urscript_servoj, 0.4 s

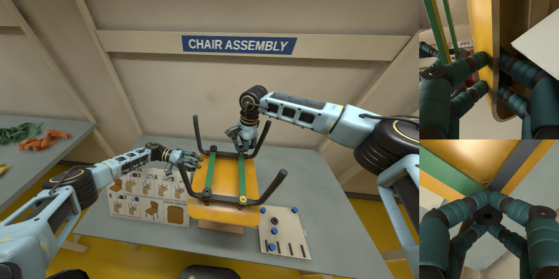R joints 98 23 -100 77 -82 85 -160, 542 -94 1074, 0 0 -100, 83 55 0, 0, tips 20 -6 129, 19 6 129, -19 5 128, -19 -9 130. L joints 56 36 -82 55 -19 73 61, 511 88 979, -11 -98 -17, 10 16 -98, 1, tips 18 10 130, 19 -7 130, -19 -7 131, -19 11 130. Torso joints 799. Base. Camera 137 8 1503, 72 6 -70, 8 -100 0
servoj([1.7028, 0.4055, -1.7368, 1.3442, -1.4332, 1.4854, -2.8010]) # right
rq_move(255) # right
set_thumb([0.020, -0.006, 0.129]) # right
set_index([0.019, 0.006, 0.129]) # right
set_middle([-0.019, 0.005, 0.128]) # right
set_ring([-0.019, -0.009, 0.130]) # right
servoj([0.9752, 0.6259, -1.4311, 0.9571, -0.3318, 1.2715, 1.0635]) # left
rq_move(253) # left
set_thumb([0.018, 0.010, 0.130]) # left
set_index([0.019, -0.007, 0.130]) # left
set_middle([-0.019, -0.007, 0.131]) # left
set_ring([-0.019, 0.011, 0.130]) # left
set_torso([0.799])
set_base([0.000, 0.000, 0.0000])

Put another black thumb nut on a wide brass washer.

servoj([1.6834, 0.4059, -1.7455, 1.3484, -1.4450, 1.4660, -2.7971]) # right
set_thumb([0.019, 0.002, 0.125]) # right
set_index([0.019, -0.010, 0.121]) # right
set_middle([-0.019, -0.008, 0.122]) # right
set_ring([-0.019, 0.007, 0.122]) # right
servoj([0.9804, 0.6324, -1.4350, 0.9693, -0.3381, 1.2612, 1.0706]) # left
rq_move(255) # left
set_thumb([0.018, -0.016, 0.114]) # left
set_index([0.018, 0.023, 0.111]) # left
set_middle([-0.019, 0.027, 0.107]) # left
set_ring([-0.018, -0.030, 0.092]) # left
set_base([0.000, 0.000, -0.0002])
